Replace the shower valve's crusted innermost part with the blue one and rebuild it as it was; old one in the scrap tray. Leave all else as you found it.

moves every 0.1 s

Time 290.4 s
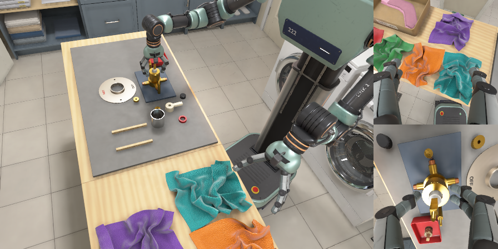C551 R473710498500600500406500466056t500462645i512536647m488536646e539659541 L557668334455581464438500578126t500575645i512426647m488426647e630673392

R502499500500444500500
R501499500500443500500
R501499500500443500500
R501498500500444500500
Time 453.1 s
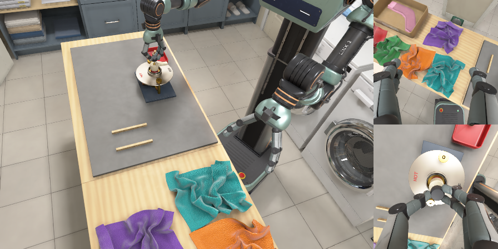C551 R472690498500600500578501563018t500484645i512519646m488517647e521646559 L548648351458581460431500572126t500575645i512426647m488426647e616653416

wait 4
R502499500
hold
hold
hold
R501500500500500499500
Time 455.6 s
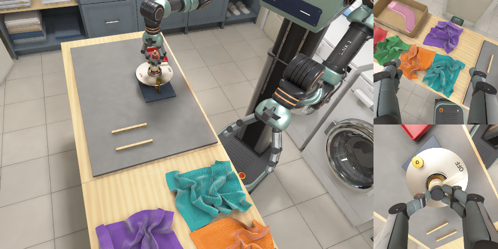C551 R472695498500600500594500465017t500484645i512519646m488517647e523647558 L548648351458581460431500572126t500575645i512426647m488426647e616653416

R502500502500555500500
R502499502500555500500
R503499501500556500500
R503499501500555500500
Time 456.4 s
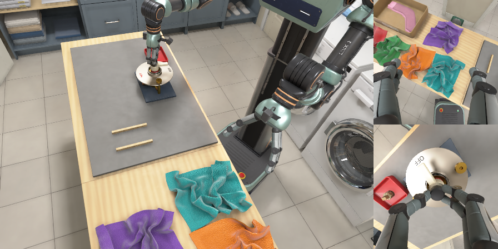C551 R473695498500600500467500406017t500484645i512519646m488517647e523647560 L548648351458581460431500572126t500575645i512426647m488426647e616653416

R503499499500556500500
R503499499500555500500
R502499499500555500500
R502499499500554500500
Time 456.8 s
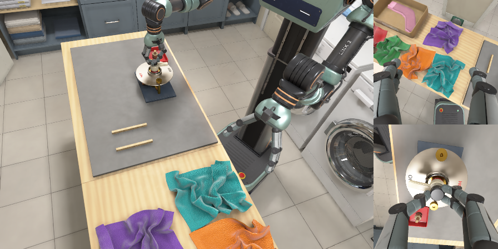C551 R474695498500600500410500457017t500484645i512519646m488517647e524647559 L548648351458581460431500572126t500575645i512426647m488426647e616653416

R502499499500555500500
R501499498500554500500
R501499498500555500500
R501499499500556500500
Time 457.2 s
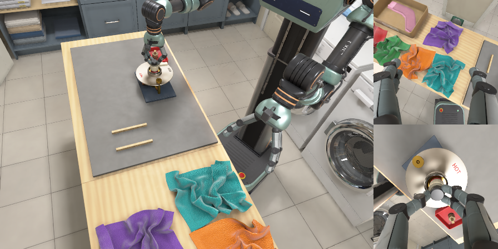C551 R474695497500600500406500534017t500484645i512519646m488517647e524648558 L548648351458581460431500572126t500575645i512426647m488426647e616653416

R500499499500554500500
R500498499500554500500
R500497499500554500500
R500496500500555500500
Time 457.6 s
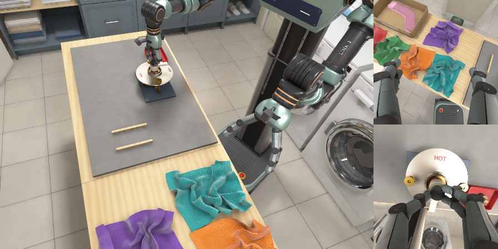C551 R473695497500600500448500586017t500483645i512519646m488517647e524648557 L548648351458582460431500572126t500575645i512426647m488426647e616653416

R499495500500554500500
R499495500500554501500
R500495501500551501500
R500495501500533500500
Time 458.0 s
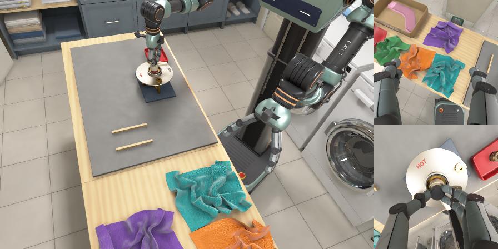C551 R473695497500600500531500595018t500483646i512519647m488517647e523648557 L548648351458582460431500572126t500575645i512426647m488426647e616653416

R501495501500513500500
hold
hold
R502496501t500516493i500486495m500488495
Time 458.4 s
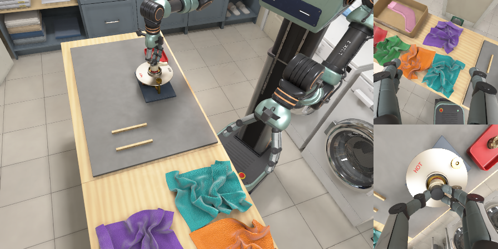C551 R473694497500600500542500591018t500483646i512519647m488517647e523648558 L548648351458582460431500572126t500575645i512426647m488426647e616653416

R502497501500496500500t500505498i500495499m500496499
R502497502500487500500t500499500i500501500m500501500
R503497502500476500500t500498500i500502500m500502500
R503498502500462501500t500498500i500503500m500504500
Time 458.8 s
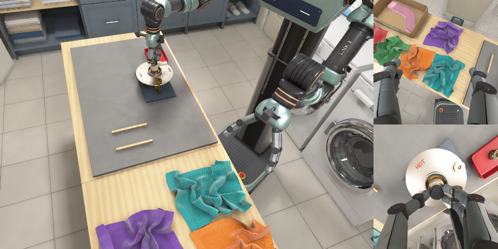C551 R473694497500600500519500598023t500480646i512521647m488519647e523647558 L548648351458581460431500572126t500575645i512426647m488426647e616653416

R502499501500450500500t500497500i500504500m500504500
R501499501500445500500t500493499i500506499m500506499
R501499500500445500500t500493499i500503500
R502499500500444500500t500496500
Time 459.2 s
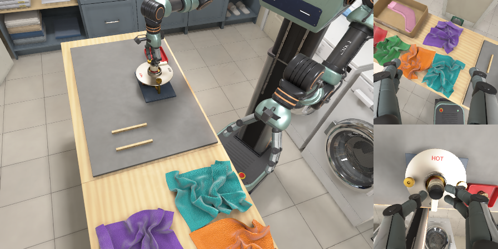C551 R473694498500600500444500583034t500474645i512525647m488524646e523647558 L548648351458582460431500572126t500575645i512426647m488426647e616653416

R502499500500444500500t500499500
R501499500500444500500
R501499500500445500500
R501499500500443500500
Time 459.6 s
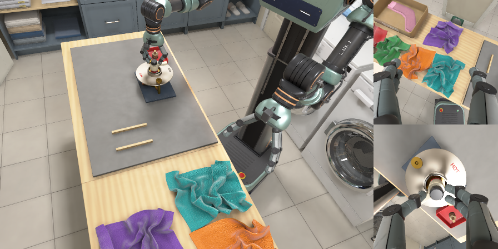C551 R473694497500600500402500518035t500473646i512525647m488525646e523647558 L548648351458581460431500572126t500575645i512426647m488426647e616653416

R501499501500444500500
R501499501500442500500
R502499501500443500500
R502499500500443500500
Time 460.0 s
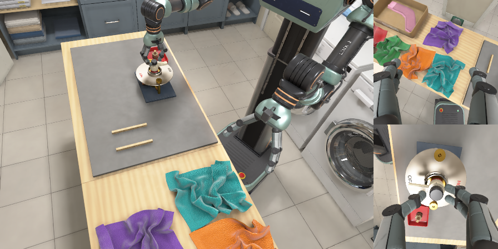C551 R473694498500600500414500450035t500473646i512525647m488525646e523647558 L548648351458581460431500572126t500575645i512426647m488426647e616653416

R501499500500443500500
R501498500500445500500
R501498500500443500500
R501499500500444500500
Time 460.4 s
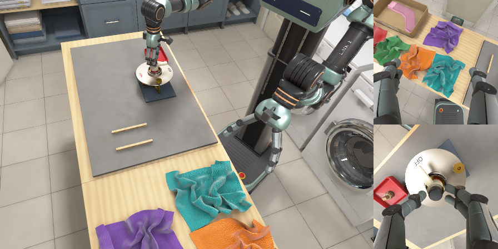C551 R473694497500600500486500401035t500473646i512525647m488525646e523647558 L548648351458581460431500572126t500575645i512426647m488426647e616653416

R501499501500443500500
R501499501500443500500
R501499501500443500500
R501499500500444500500
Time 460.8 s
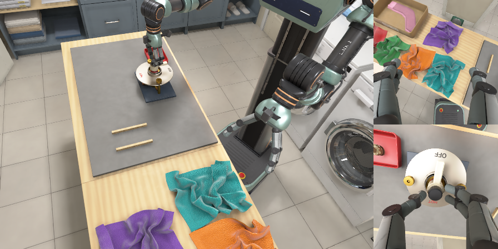C551 R473694498500600500562500421035t500473646i512525647m488525646e523647558 L548648351458581460431500572126t500575645i512426647m488426647e616653416

R501499500500444500500
R501499500500443500500
R502499500500443500500
R502498500500444500500
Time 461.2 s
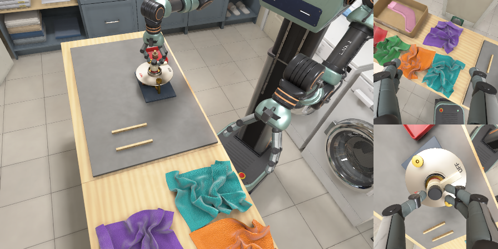C551 R473694497500600500598500480035t500473646i512525647m488525646e523647558 L548648351458581460431500572126t500575645i512426647m488426647e616653416

R502498500500443500500
R501499501500444500500
R501499501500448500500
R501499501500465500500
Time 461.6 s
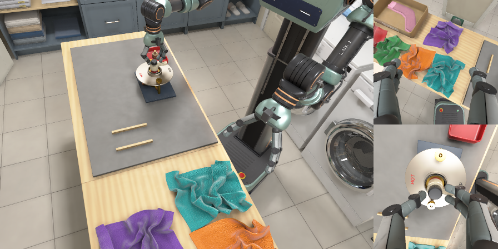C551 R473694498500600500579500561035t500473646i512525647m488525646e523647558 L548648351458581460431500572126t500575645i512426647m488426647e616653416

hold
hold
R501499500500500500500
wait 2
Rt500505500i500495500m500497501
R501499500499501500500i500494500m500496501
